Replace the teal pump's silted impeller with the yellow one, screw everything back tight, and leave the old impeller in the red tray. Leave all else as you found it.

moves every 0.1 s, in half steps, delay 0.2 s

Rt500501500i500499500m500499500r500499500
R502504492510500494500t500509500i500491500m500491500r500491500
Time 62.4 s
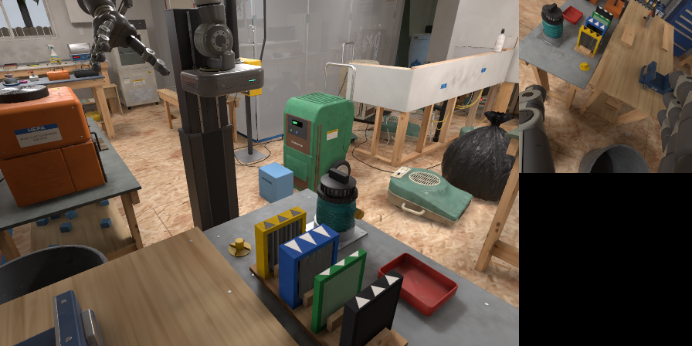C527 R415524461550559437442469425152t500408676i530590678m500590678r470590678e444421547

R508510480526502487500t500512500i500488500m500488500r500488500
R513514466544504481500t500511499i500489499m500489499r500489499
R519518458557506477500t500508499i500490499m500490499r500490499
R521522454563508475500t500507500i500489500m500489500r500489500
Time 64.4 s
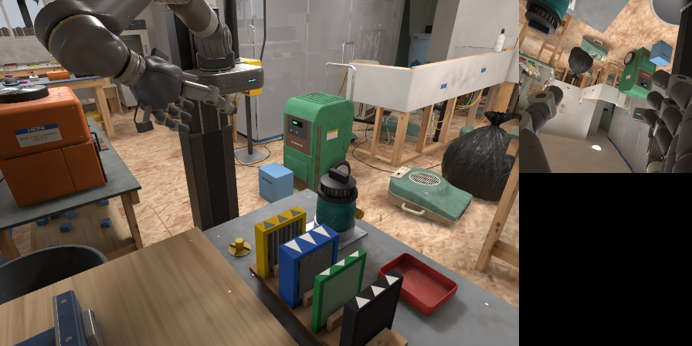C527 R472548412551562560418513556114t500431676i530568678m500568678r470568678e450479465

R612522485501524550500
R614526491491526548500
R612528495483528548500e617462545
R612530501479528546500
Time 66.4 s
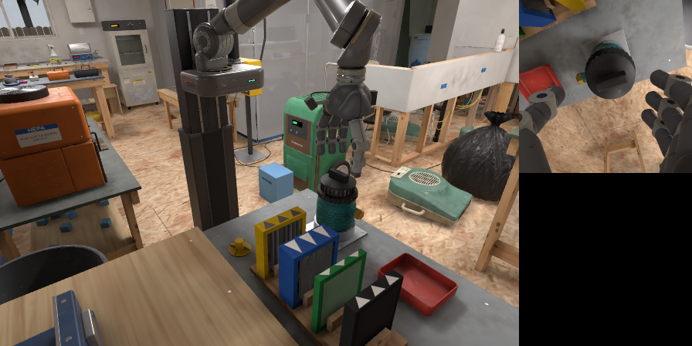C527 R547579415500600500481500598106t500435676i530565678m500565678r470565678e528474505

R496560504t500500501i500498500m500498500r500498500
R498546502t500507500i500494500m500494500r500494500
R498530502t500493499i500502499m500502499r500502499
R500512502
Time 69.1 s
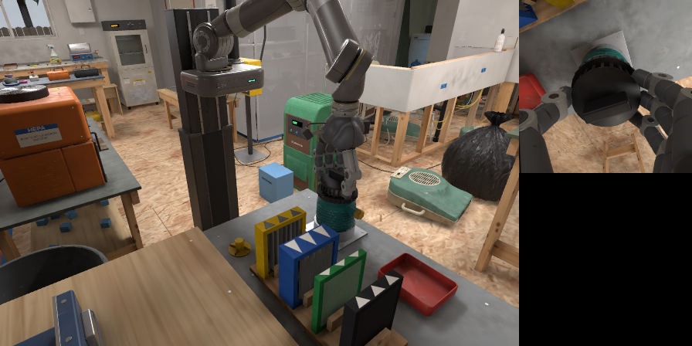C527 R546594417500600501481499598081t500448676i530541677m500552678r470543678e530481503

R500496500498420498500
R500496500498402500500
R500496502498392500500
R500496502498394498500
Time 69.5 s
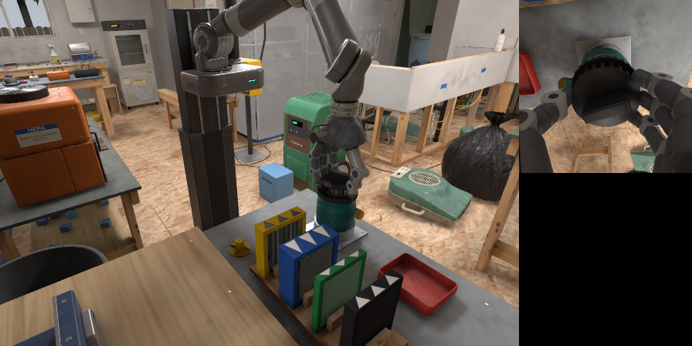C527 R546594416500600501440499580081t500447676i530541677m500552678r470543678e526477500

R500496502500396496500
R498496502500396498500
R498496502500396498500
R498496502500396496500
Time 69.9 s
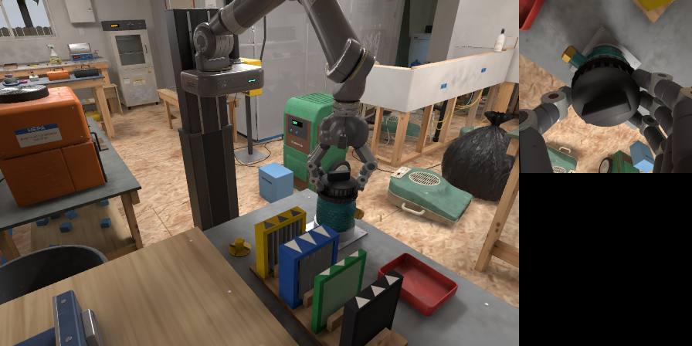C527 R546594416499600501401499512081t500447676i530541677m500552678r470543678e520473496

R498496502500396496500
R496496502500396496500
R496496502502396496500
R496496500502398498500
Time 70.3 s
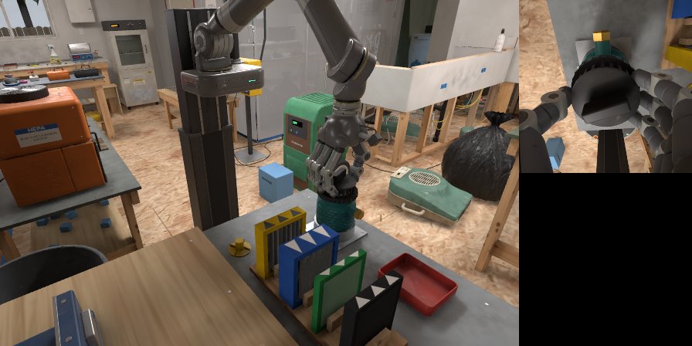C527 R546594417499600500422499438081t500447676i530541677m500552678r470543678e513470492

R496496500502398498500
R496496500502396498500
R496496498502396498500
R496496498504398498500
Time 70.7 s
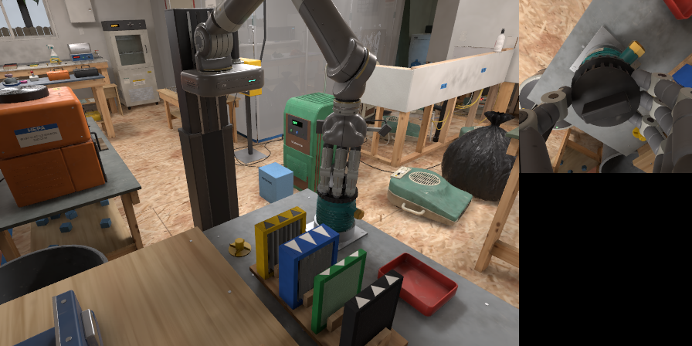C527 R547594417499600499490499401081t500447676i530541677m500552678r470543678e507468488

R496496498504398500500
R496496498502398500500
R496496496502396500500
R496496496502396500500
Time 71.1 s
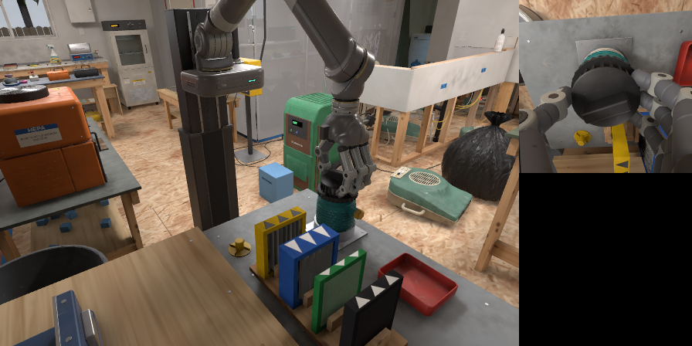C527 R546594417500600499563499423081t500447676i530541677m500552678r470542678e500467484

R498496496502396500500
R498496496502398502500
R498496496500398502500
R498496496500396500500
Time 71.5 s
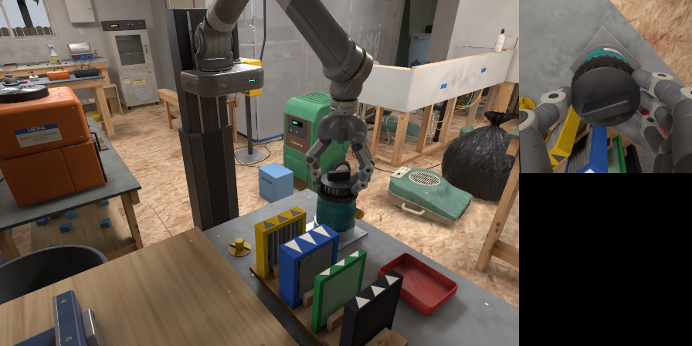C527 R546593417501600500600499491081t500447676i530541677m500552678r470542678e493468479

R500496496500396502500
R500496496500396502500
R500496498500398500500
R500496498498398500500
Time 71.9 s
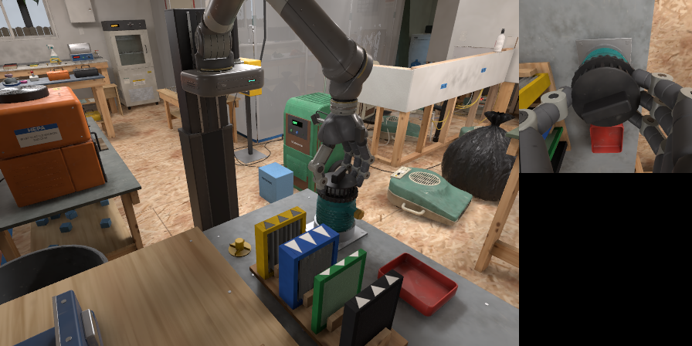C527 R546593417500600501576499565081t500447676i530541677m500552678r470543678e488470476

R500496498498396500500
R502496498498400500500
R502496500498414500500
R500496500498434500500t500524497i500491499m500480498r500489498
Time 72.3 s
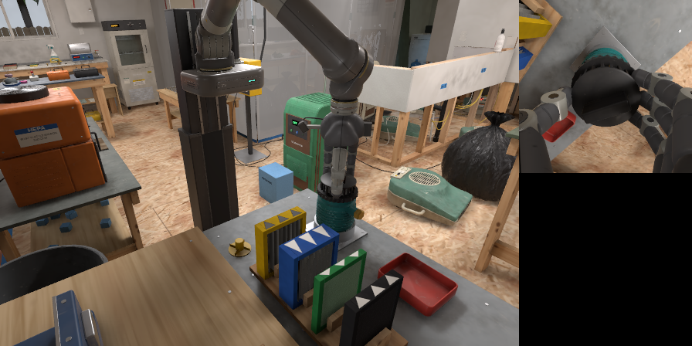C527 R546593417501600501508499600081t500447676i530541677m500552678r470543678e483472473

R500496500498464500500t500508500i500497500m500493500r500496500
Rt500499500i500501500m500501500r500501500
Rt500498500i500502500m500502500r500502500
R500498500500500500500t500497500i500503500m500503500r500503500
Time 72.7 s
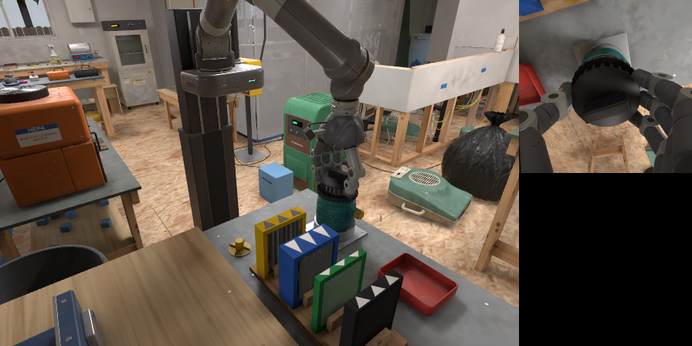C527 R546593417500600501467499595083t500446676i530541678m500553678r470543678e482473472

Rt500496500i500504500m500504500r500504500
Rt500488500i500520500m500512500r500518500
R500500502t500489500i500522500r500518500
Rt500494500i500515500m500506500r500513500
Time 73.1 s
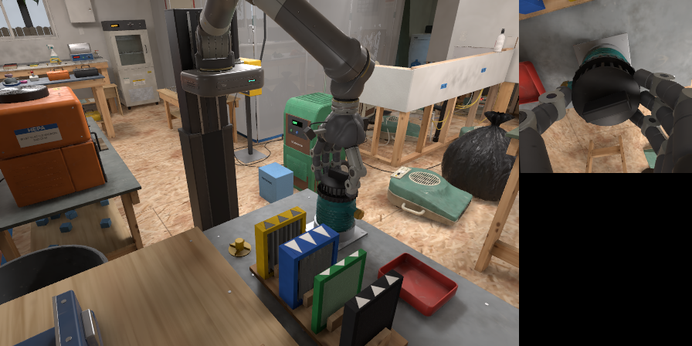C527 R546593416500600501467499595090t500443676i530545678m500556678r470547678e482473472

Ri500505500m500499500
hold
Ri500499500
hold
hold
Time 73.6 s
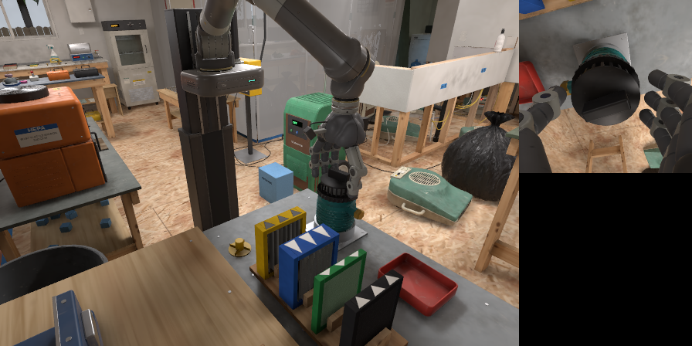C527 R546593417500600501467499595103t500436676i530562678m500563678r470562678e482473472

hold
R500500500498526500500
R500500500498556500500
R502500500498580500500
R500500500500596500500
R500498500500602500500
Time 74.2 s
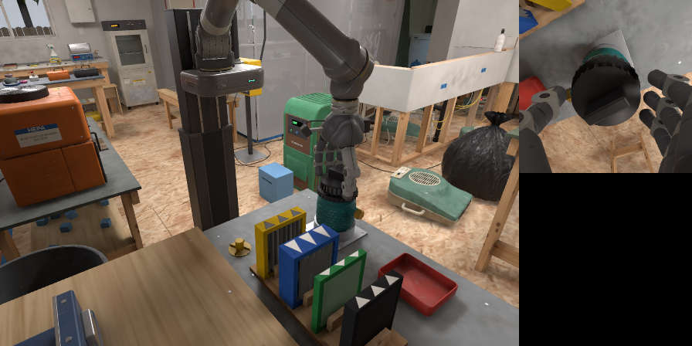C527 R546593417500600500505500600104t500436676i530562678m500563678r470562678e484472473

R500498500500602500500
R500500500500602500500
R500500500500602500500e518494510
R500498500500604500500
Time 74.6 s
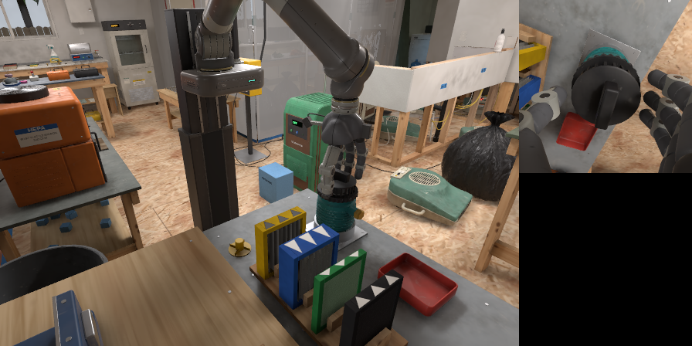C527 R546593417500600500574500567104t500436676i530562678m500563678r470562678e489470476

R498500500500604500500
R500500500500602500500
R500500500500602500500
R500498500500602500500
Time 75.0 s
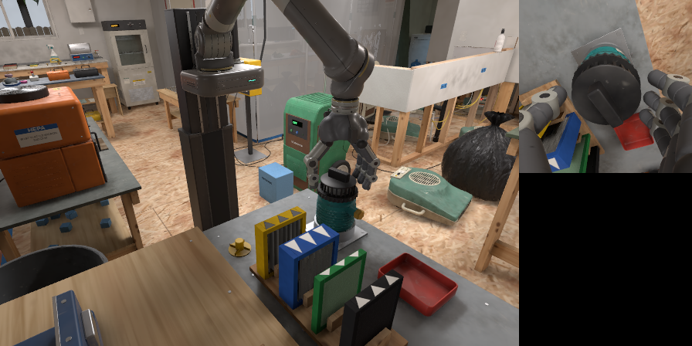C527 R546593417500600500600500494104t500436676i530562678m500563678r470562678e494468479

R500500500500602500500
R500500500500602500500
R500500500500604498500
R500498500500604498500
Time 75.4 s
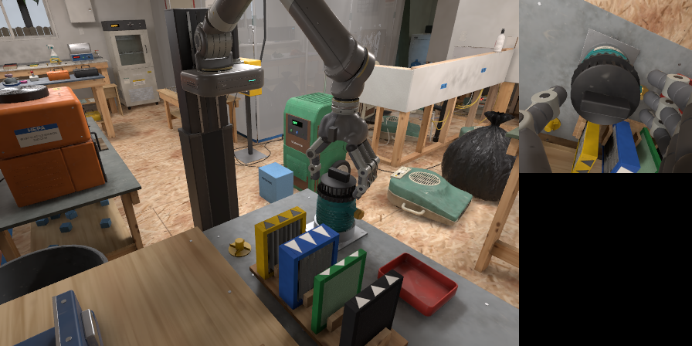C527 R546593416500600500566500425104t500436676i530562678m500563678r470562678e500468483

R500498502500602500500
R500500502500602500500
R500502500500602500500
R500500500500602500500
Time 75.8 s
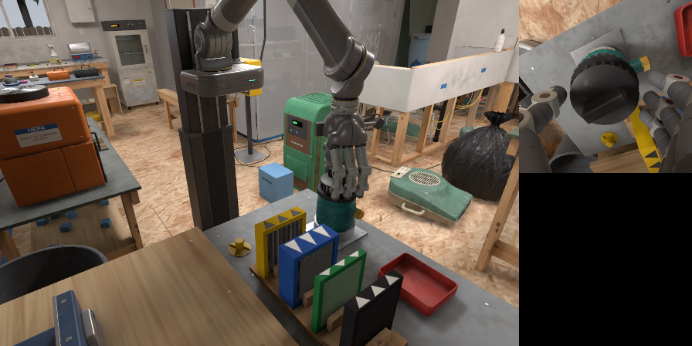C527 R546593417500600500493500400104t500436676i530562678m500563678r470562678e506467488

R500500500500602500500
R500500500500602500500
R500500500500602500500
R500500500500602500500
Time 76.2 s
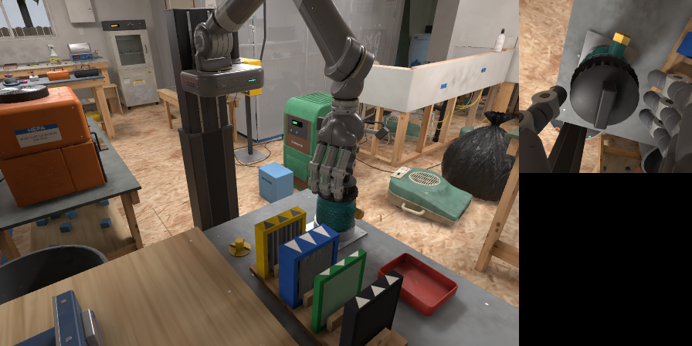C527 R546593416500600500424500435104t500436676i530562678m500563678r470562678e513469492

R500500500500602500500
R500500500500604500500
R500500500500604500500
R500500500500602500500
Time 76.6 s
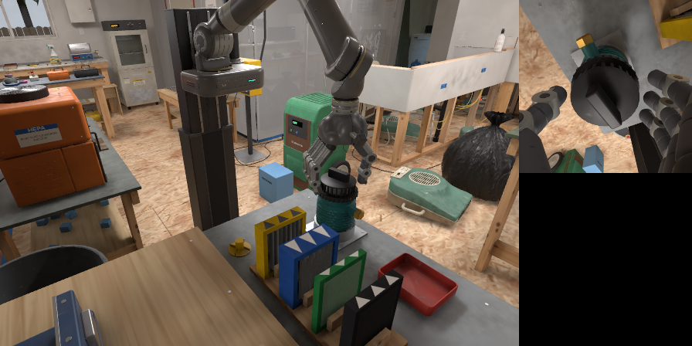C527 R546593416500600500400500509104t500436676i530562678m500563678r470562678e520472496

R500500500500602500500
R500502500500602500500
R500500500500600500500
R500500502500584500500
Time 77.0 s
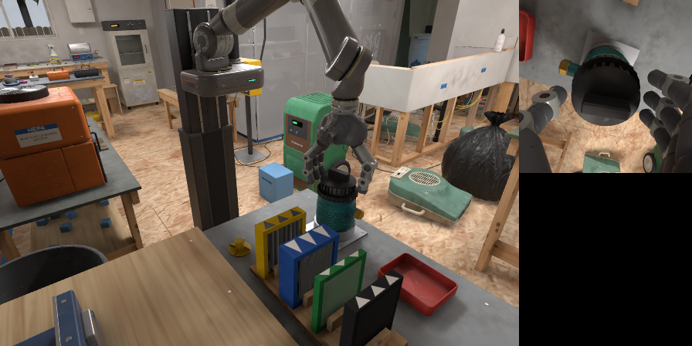C527 R546593416500600500436501577104t500436676i530562678m500563678r470562678e526476501

R500500500500564500500t500503500i500496500m500497500r500496500
R498500500500536500500t500511500i500488500m500489500r500489500
Ri500488500r500489500
Rt500509500i500488500m500489500r500488500
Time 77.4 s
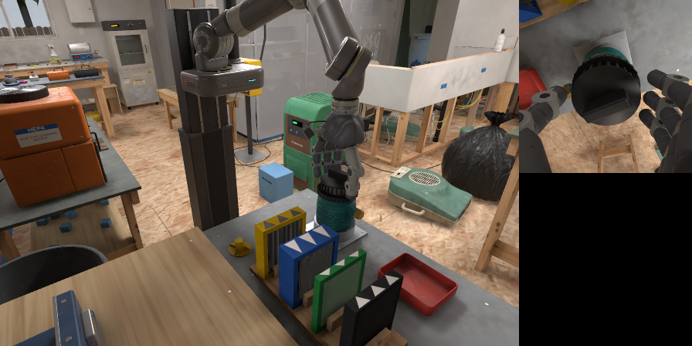C527 R546593416500600499481501598098t500438676i530559678m500560678r470559678e530480504

Rt500506500i500489500m500489500r500489500
Rt500494500i500495500m500501500r500495500
Rt500492500i500495500r500495500
Rt500507499i500496499m500495499r500496499
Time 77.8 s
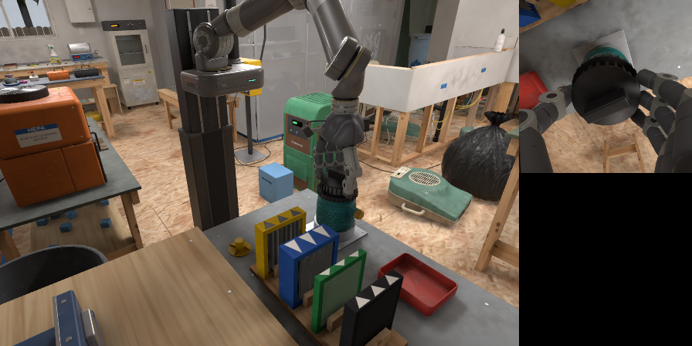C527 R546593417500600500481501598084t500445676i530545678m500552679r470546678e530480504

Rt500522498i500490499m500487499r500490499
Rt500533495i500486497m500482498r500486497
Rm500483498r500486498
Rt500531494i500482497m500478497r500482497
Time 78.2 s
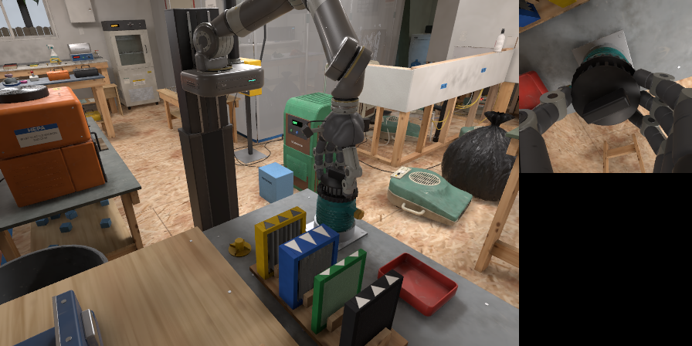C527 R546593417500600500481500598081t500447676i530543678m500552678r470543678e530480504

Rm500477497r500481497
Rr500482497
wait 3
R500498498498474500500
R500498498498444500500
R500498498500420500500
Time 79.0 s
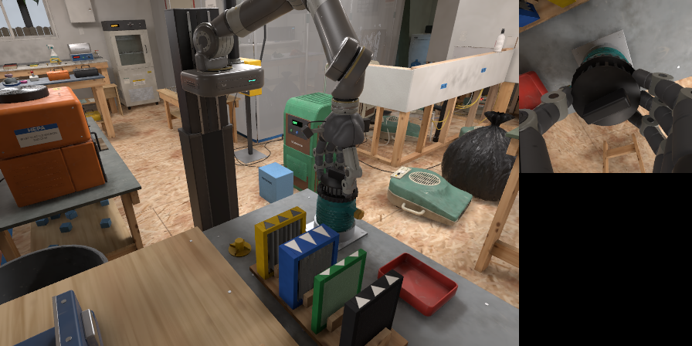C527 R546593417500600500478500598080t500448676i530542678m500551678r470542678e530479503

R500498498500406500500
R500498500498398500500
R498498500498396500500
R498498498500396500500
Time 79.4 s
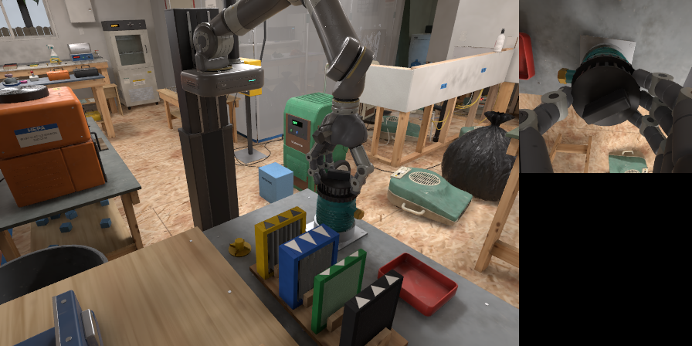C527 R546593417500600500425500566080t500448676i530542678m500551678r470543678e525475500

R498498498500396500500
R498498498500398498500
R498496498500398498500
R500496498500396500500
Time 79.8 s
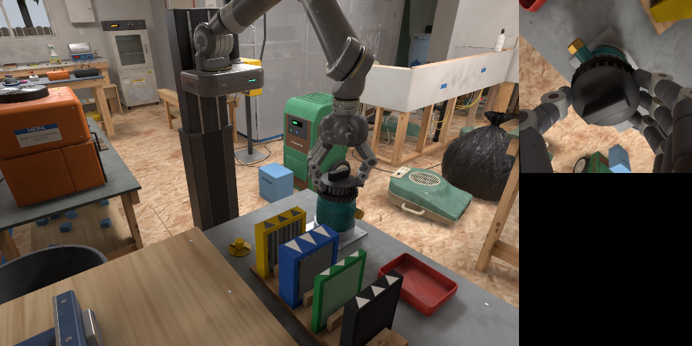C527 R546593417499600500400499492080t500447676i530541678m500551678r470542678e518471495

R500496500500396500500
R498496500500398498500
R498496498500398498500
R498496498500396500500
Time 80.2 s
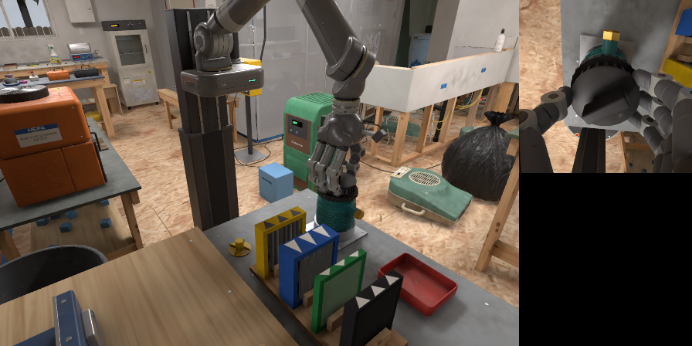C527 R546593417499600500436499423080t500447676i530541678m500551678r470542678e511468491

R498496500500396500500
R498496500500396500500
R498496498500398500500
R498496498500398500500
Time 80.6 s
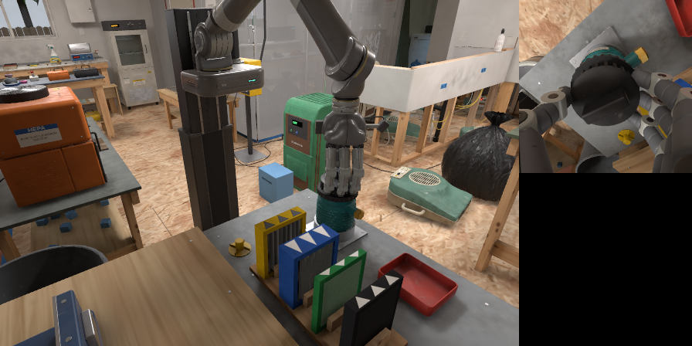C527 R546593417500600499510499400080t500447676i530541678m500550678r470542678e505467487

R498496498500396500500
R498496498500396500500
R498496498500398500500
R498496498500398500500
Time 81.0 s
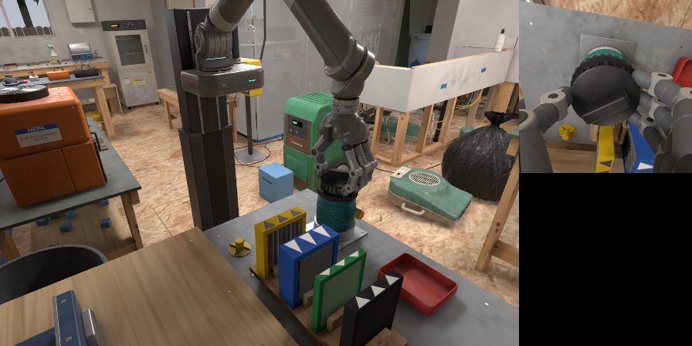C527 R546593417500600499578500437080t500447676i530541678m500550678r470542678e498467483

R498496498500398500500
R498496498500398500500
R498496498500396502500
R498496498500396502500
